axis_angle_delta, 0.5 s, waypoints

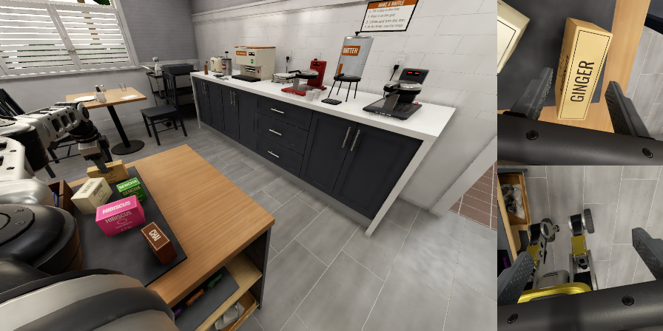R 290 -179 266, 0 0 -100, 0 -100 0, 110. L 241 806 89, 6 19 -98, 39 90 20, 60. Base. Head 35 35. Camera 111 51 470, 66 47 -58, 58 -81 0

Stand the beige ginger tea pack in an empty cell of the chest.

right position: 0.0 0.0 0.0
left position: 0.0 0.3 -1.0; gripper: 5.3
base: 0.0 0.0 0.0
